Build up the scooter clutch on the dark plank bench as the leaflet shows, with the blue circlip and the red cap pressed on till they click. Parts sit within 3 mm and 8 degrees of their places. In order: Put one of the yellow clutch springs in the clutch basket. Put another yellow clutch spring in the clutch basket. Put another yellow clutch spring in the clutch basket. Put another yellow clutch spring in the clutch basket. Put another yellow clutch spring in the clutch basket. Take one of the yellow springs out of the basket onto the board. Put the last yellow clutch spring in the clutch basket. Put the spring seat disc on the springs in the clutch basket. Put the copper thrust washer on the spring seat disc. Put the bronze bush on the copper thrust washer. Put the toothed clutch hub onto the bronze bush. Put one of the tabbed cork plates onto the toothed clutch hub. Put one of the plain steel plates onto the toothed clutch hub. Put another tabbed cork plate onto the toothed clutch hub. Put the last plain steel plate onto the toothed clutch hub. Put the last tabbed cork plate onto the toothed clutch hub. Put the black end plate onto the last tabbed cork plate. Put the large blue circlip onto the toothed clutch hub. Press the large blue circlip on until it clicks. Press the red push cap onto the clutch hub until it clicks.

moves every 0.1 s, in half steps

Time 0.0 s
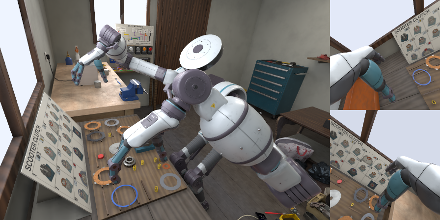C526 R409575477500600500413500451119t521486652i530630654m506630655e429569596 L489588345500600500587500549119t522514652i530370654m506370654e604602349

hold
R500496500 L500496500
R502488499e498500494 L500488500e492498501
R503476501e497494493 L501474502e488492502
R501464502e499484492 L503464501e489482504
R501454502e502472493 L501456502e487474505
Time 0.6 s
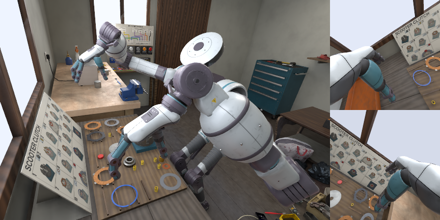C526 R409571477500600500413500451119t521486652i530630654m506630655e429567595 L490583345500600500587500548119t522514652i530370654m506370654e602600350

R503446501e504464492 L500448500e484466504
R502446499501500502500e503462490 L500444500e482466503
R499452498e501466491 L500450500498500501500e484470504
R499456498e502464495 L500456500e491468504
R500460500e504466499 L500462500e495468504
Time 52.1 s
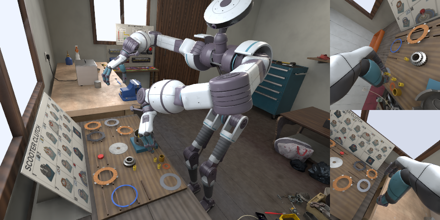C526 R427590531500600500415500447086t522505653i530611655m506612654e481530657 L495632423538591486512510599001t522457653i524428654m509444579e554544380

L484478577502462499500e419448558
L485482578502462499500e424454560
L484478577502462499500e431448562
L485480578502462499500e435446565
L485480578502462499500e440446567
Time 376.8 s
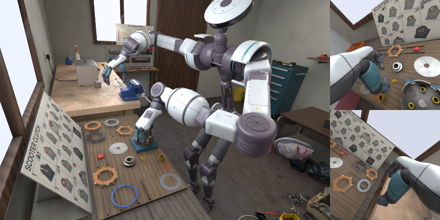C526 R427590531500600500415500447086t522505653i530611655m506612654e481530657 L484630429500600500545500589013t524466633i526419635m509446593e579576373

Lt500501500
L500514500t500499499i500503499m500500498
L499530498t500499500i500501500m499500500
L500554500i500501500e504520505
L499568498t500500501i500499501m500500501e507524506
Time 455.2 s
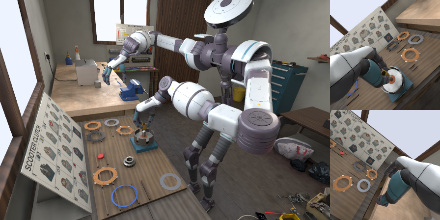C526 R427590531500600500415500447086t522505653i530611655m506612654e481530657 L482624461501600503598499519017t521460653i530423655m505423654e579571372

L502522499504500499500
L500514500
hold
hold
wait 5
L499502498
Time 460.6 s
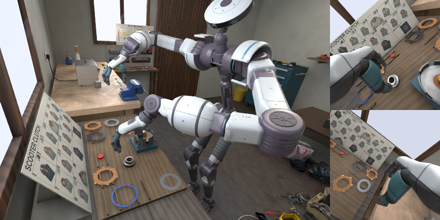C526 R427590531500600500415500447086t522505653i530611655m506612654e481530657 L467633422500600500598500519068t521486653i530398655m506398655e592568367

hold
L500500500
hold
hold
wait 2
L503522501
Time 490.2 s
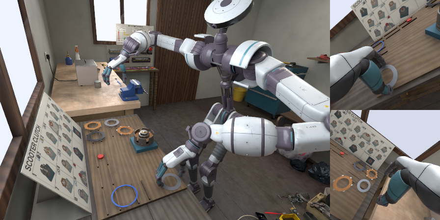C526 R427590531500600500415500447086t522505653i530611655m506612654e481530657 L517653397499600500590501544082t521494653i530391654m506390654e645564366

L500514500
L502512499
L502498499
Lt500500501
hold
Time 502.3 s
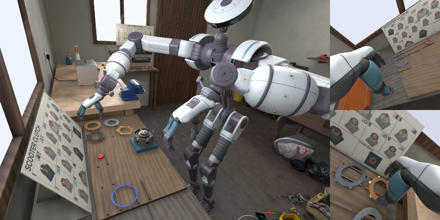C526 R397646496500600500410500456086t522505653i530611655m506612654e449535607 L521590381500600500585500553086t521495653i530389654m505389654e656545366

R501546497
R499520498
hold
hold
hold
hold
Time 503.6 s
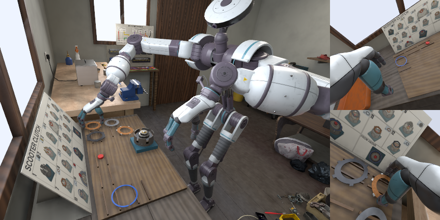C526 R397652496500600499410499456086t522505653i530611655m506612654e449539605 L521590381500600500585500553086t521495653i530389654m505389654e656545366

R501512502
R500500500
hold
Rt499501500
hold
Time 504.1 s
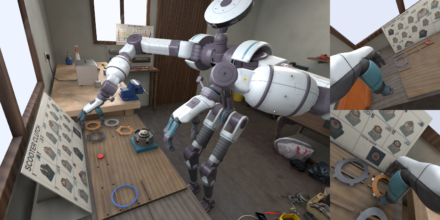C526 R397652496500600499410499456087t522504653i530611655m506612654e448539605 L521590381500600500585500553086t521495653i530389654m505389654e656546366

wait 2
Rt500502500m500499500
Rt500505500i500496500m500495500
Rt500508500i500492500m500492500
Rt500505500i500490500m500490500
R501504502t500505500i500495500m500500501
R501504502t500500501i500496500m500502500
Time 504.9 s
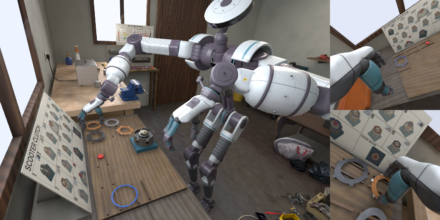C526 R397652496499600499410499456075t521509653i530603655m506606655e448538605 L521590381500600500585500553086t521495653i530389654m505389654e656546366

Rt500505500i500499500m500498500
R500502500t500511500i500495500m500495500
Rt501515499i500492499m500493499
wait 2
R500494500
R500484500
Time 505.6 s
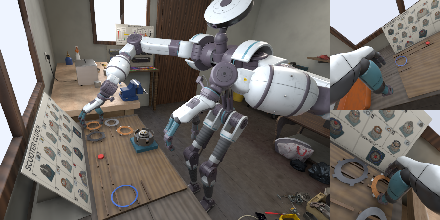C526 R397652496500600500410499456074t522510653i530602654m506606655e448538605 L521590381500600500585500553086t521495653i530389654m505389654e656546366

R500470500
R506460498
R518456491
R534456483
R557468474e499480492
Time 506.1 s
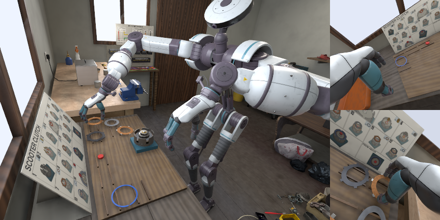C526 R402641494499600499410499456074t522510653i530602654m506606655e449534608 L521590381500600500585500553086t521495653i530389654m505389654e656546366

R571476467
R583478460502500499500
R593480457
R598476453
R602476453e490490461
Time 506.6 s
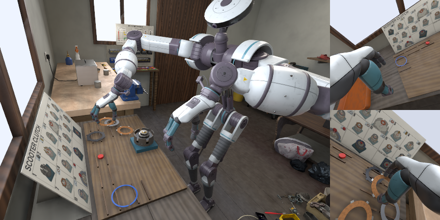C526 R424636484499600500410499456074t522510653i530602654m506606655e448532603 L521590381500600500585500553086t521495653i530389654m505389654e656545366

R602476453e489490453
R602476453e489488447
R602478453e488490440
R602476453
R602478453
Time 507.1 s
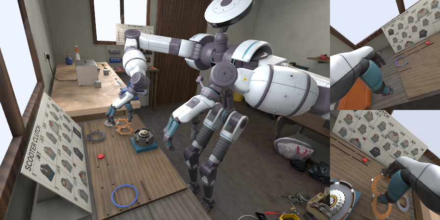C526 R450629472499600499410499457074t522510653i530602654m506606655e445530590 L521590381500600500585500553086t521495653i530389654m505389654e656545366

R602476453
R601478451e492490415
R599476452e495486408
R595478456
R584480462
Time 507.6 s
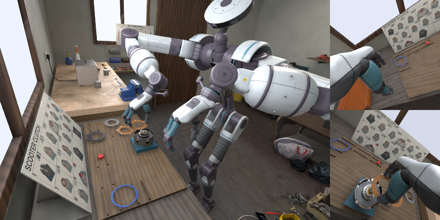C526 R476623461499600499410499456074t522510653i530602654m506606655e444528569 L521590381500600500585500553086t521495653i530389654m505389654e656546366

R562484470502500499500
R542492482
R520496490
R507498497
hold
hold
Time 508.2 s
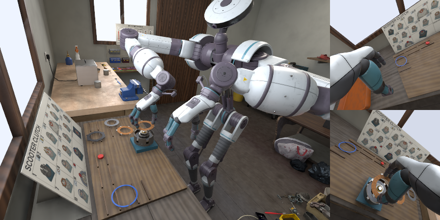C526 R483622457500600500410500457074t522510653i530602654m506606655e444528559 L521590381500600500585500553086t521495653i530389654m505389654e656546366

hold
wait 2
R497514499
R495528498500498500500
R495542498
R495542498
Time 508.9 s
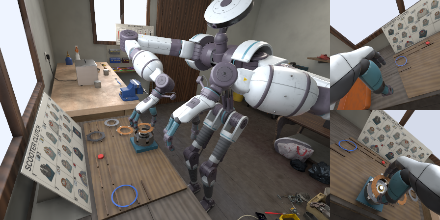C526 R482626457500600500410500456074t522510653i530602654m506606655e444531558 L521590381500600500585500553086t521495653i530389654m505389654e656546366

R497538499
R500524500
R500512500
hold
R500500500
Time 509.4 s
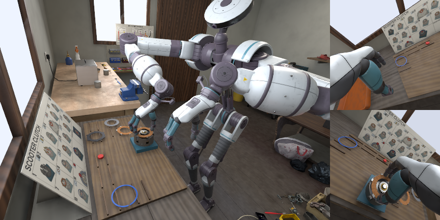C526 R482632457500600500410500456074t522510653i530602654m506606655e444535557 L521590381500600500585500553086t521495653i530389654m505389654e656546366

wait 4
R500500500
R500502500
R500506500500502500500
R500510500
R500512500
R500512500
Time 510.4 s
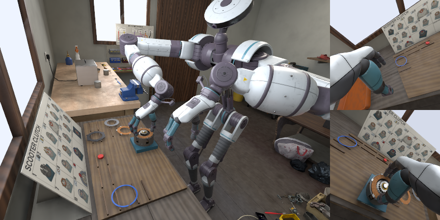C526 R482634457500600500410500456074t522510653i530602654m506606655e444536557 L521590381500600500585500553086t521495653i530389654m505389654e656546366

R500512500e500500496
R500500500
hold
hold
hold
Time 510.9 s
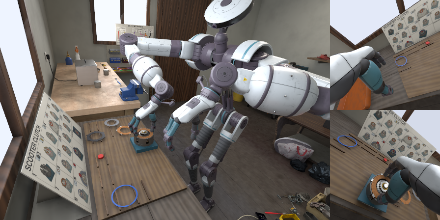C526 R482634457500600500410500456074t522510653i530602654m505606654e444535556 L521590381500600500585500553086t521495653i530389654m505389654e656545366

hold
hold
Rm500494500e498504505
Rt500509500i500497500m500497500
Rt500501500i500503500m501500500
Rt500498500i500506500m500502500
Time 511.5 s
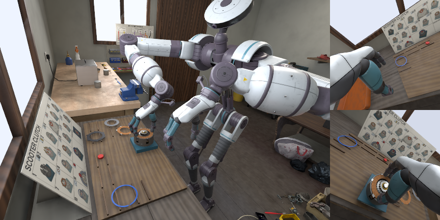C526 R482634457500600500410500456074t522510653i530602654m506606655e444536557 L521590381500600500585500553086t521495653i530389654m505389654e656546366

Rt500497500i500507500
Rm500502500
Rt500496500i500507500m500502500
Ri500508500
Ri500509500
Rt499495499
Ri500510500
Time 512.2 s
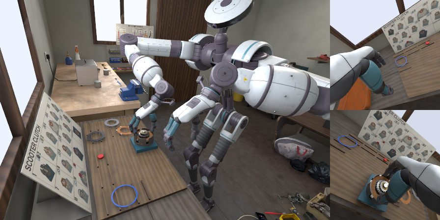C526 R483634457500600500410500456078t521508653i530605655m506609654e444536557 L521590381500600500585500553086t521495653i530389654m505389654e656546366

Rt500497500i500510500
Rt500501500i500511499m500499500
Rt500502500i500507499
Rt500502500i500496500
R501494502t500500501m500502500
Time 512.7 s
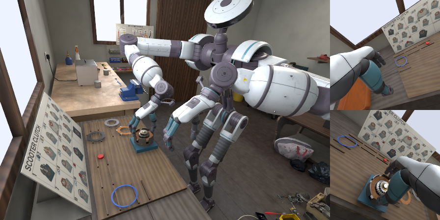C526 R482634457500600500410500456083t521507653i530614654m506607654e444536557 L521590381500600500585500553086t521495653i530389654m505389654e656546366

R499474503
R487460511
R462464536
R439484559t500500499
R422496572
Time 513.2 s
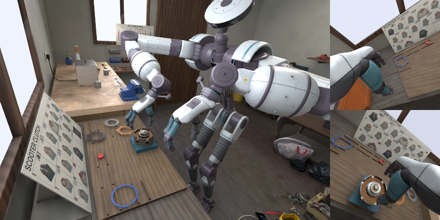C526 R475627463499600500410500456083t521506654i530610655m506609654e443531568 L521590381500600501585500553086t521495653i530389654m505389654e656546366

R419504575
R419506575e511492615
R421506574e517494609
R420504573e521494607
R419506573e525502602
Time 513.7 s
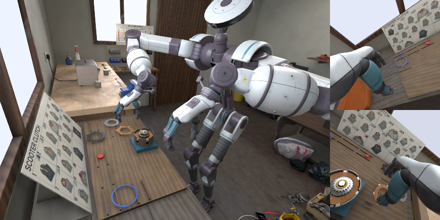C526 R455629482500600500410500456083t521506653i530610655m506609654e447530597 L521590381500600500585500553086t521495653i530389654m505389654e656545366

R419506573498500501500e529500600
R419508575e532502597
R421506574e534500590
R422506572
R428502563e533518571
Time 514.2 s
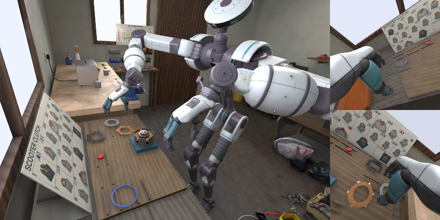C526 R436630499500600500410500456083t521506653i530610655m506609654e454530620 L521590381500600500585500553086t521495653i530389654m505389654e656546366

R440506557e530528563
R456506542e522524543
R473504525e513512523
Re505502507
R496500501
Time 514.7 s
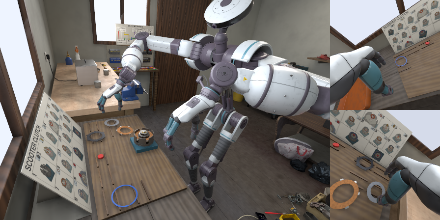C526 R424631510500600500410500456083t521506653i530610655m506609654e459534630 L521590381500600500585500553086t521495653i530389654m505389654e656545366

hold
hold
hold
hold
hold
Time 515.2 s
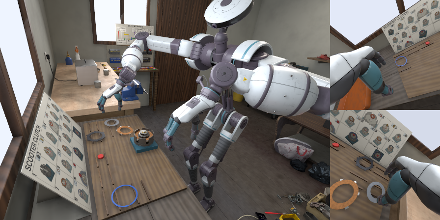C526 R424631509499600500410499456083t521506653i530610655m506609654e459534630 L521590381500600500585500553086t521495653i530389654m505389654e656545366

R500516500
R499532503
R499554503
R497562503
R499564503e490520485
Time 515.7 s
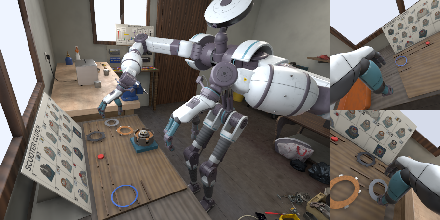C526 R423642510500600500410500456083t521506653i530610655m506609654e458538628 L521590381500600500585500553086t521495653i530389654m505389654e656545366

R498556501
R500542500
R500528500
R500514500
hold
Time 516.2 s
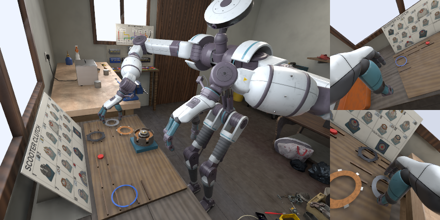C526 R423650510500600500410500456083t521506653i530610655m506609654e456542625 L521590381500600500585500553086t521495653i530389654m505389654e656546366

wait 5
R500504500
R500508500
R500512500
R500512500
R500512500
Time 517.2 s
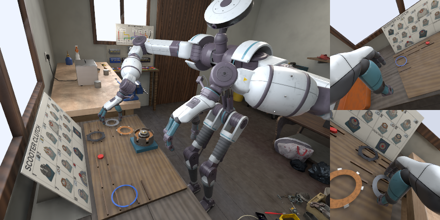C526 R423652510500600500410500456083t521506653i530610655m506609654e456543625 L521590381500600500585500553086t521495653i530389654m505389654e656546366

R500512500
R500500500
Ri500499500
Rt501501501m500499501
hold
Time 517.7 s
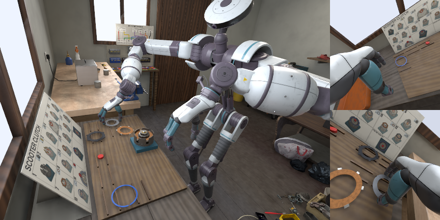C526 R423652510499600500410499456083t521506653i530609655m506610655e456543625 L521590381500600500585500553086t521495653i530389654m505389654e656546366

hold
Rt500501500
Ri500498500m500498500
Rt500504500i500495500m500495500
Rt500507500i500492500m500492500
Rt500510500i500495500m500495500
Rt500509500i500495500m500495500
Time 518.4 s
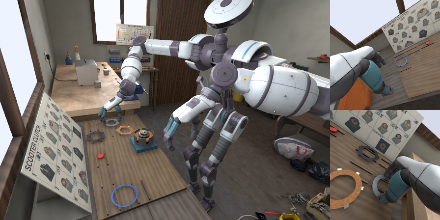C526 R423652510499600500410499456071t521513653i530603654m506606655e456543625 L521590381500600500585500553086t521495653i530389654m505389654e656546366

Rt500504500i500496500m500499500
R501502502t500499500i500499500
Rt500503500i500497500m500498499
Rt500508500i500494500m500497499
Rt501512499i500492499m500496499
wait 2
R502492499i500492500
R502482499
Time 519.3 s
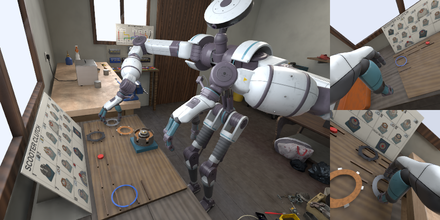C526 R423651510500600500410500456070t522513653i530602655m505605654e456543625 L521590381500600500585500553086t521495653i530389654m505389654e656546366

R499470498
R503462497
R513456489
R526456478
R541464461e486484475
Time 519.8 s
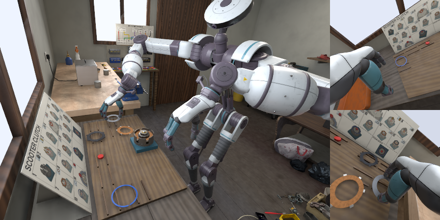C526 R427641507499600499410499456070t522513653i530602655m505605654e457540626 L521590381500600500585500553086t521495653i530389654m505389654e656546366

R554472450e479488456
R567476441e474492443
R572474435e472492438
R577474431e470494426
R580470427e470492419
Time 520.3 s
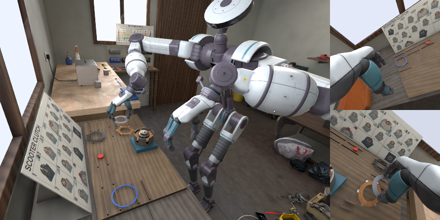C526 R444635491499600499410499456070t522513653i530602655m505605654e451537613 L521590381500600500585500553086t521495653i530389654m505389654e656546366

R581472427e471492411
R581472427
R581470427
R580472429
R580472427e485490390
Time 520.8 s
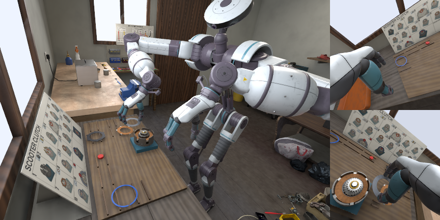C526 R465627473499600499410499456070t522513653i530602655m506605654e445536589 L521590381500600500585500553086t521495653i530389654m505389654e656546366

R580472427e489486386
R575474431
R567478441
R550484456
R532488471
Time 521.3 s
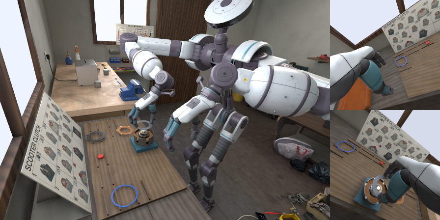C526 R482622458499600499410499456070t522513653i530602655m506605654e443534564 L521590381500600500585500553086t521495653i530389654m505389654e656546366

R515494488
R506498498
hold
hold
hold
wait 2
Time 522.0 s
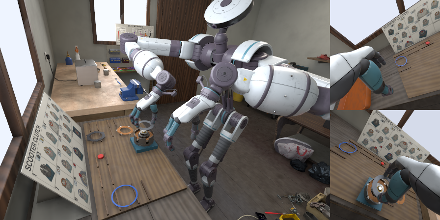C526 R483621457500600499410499456070t522513653i530602655m506605654e443534561 L521590381500600500585500553086t521495653i530389654m505389654e656546366

R497514499
R497530499
R497544499
R497546499
R497540499
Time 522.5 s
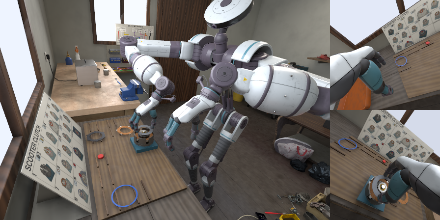C526 R483630457500600500410500456070t522513653i530602655m506605654e443539560 L521590381500600500585500553086t521495653i530389654m505389654e656546366

R497528499
R500514500
hold
hold
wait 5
R501502502
